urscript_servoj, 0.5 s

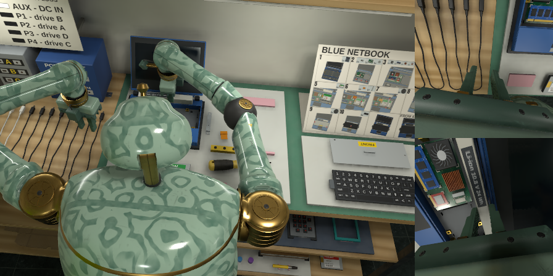R joints 101 -6 -77 54 111 -116 6, 623 45 908, 15 0 -99, 99 0 15, 22. L joints 118 65 -89 127 143 -119 92, 422 272 957, 1 -1 -100, -18 -98 1, 29. Torso joints 206. Base. Camera -246 -124 1842, 60 3 -80, 8 -100 3
servoj([1.7690, -0.0962, -1.3353, 0.9439, 1.9351, -2.0253, 0.1071]) # right
rq_move(205) # right
servoj([2.0666, 1.1410, -1.5514, 2.2144, 2.4927, -2.0782, 1.6141]) # left
rq_move(188) # left
set_torso([0.206])
set_base([0.000, 0.000, 0.0000])

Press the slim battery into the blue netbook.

servoj([1.7748, -0.1478, -1.3145, 0.8058, 1.9880, -2.0662, 0.0395]) # right
rq_move(255) # right
servoj([2.0677, 1.1412, -1.5515, 2.2158, 2.4934, -2.0785, 1.6155]) # left
set_base([0.000, 0.000, -0.0004])
